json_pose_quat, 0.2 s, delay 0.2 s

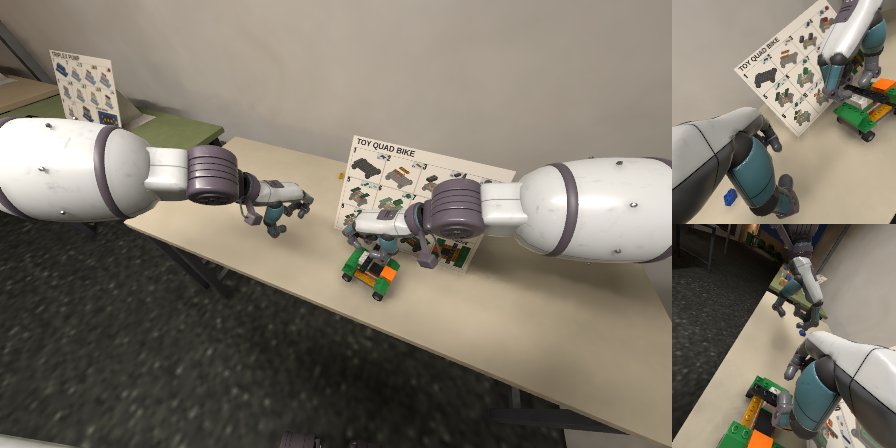R 535 -32 116, 0 10 -99, 47 88 9, 11, tips 25 36 133, 26 80 135, 8 55 93. L 589 169 135, 2 -1 -100, -82 58 -2, 26, tips 24 -26 134, 25 -90 135, 9 -54 93. Base. Head 6 51. Camera 219 8 605, 63 7 -77, 11 -99 0
{"right": {"position": [0.535, -0.032, 0.116], "rotation": [0.012, -0.239, -0.970, -0.050], "gripper": 0.011, "thumb": [0.025, 0.036, 0.133], "index": [0.026, 0.080, 0.135], "middle": [0.008, 0.055, 0.093]}, "left": {"position": [0.589, 0.169, 0.135], "rotation": [0.006, -0.460, 0.888, -0.006], "gripper": 0.026, "thumb": [0.024, -0.026, 0.134], "index": [0.025, -0.090, 0.135], "middle": [0.009, -0.054, 0.093]}, "base": [0.000, 0.000, 0.000], "head": [0.109, 0.885]}

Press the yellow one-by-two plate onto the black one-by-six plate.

{"right": {"position": [0.536, -0.028, 0.117], "rotation": [-0.020, -0.229, -0.970, -0.082], "thumb": [0.024, 0.036, 0.133]}, "left": {"index": [0.024, -0.090, 0.135], "middle": [0.008, -0.054, 0.092]}}
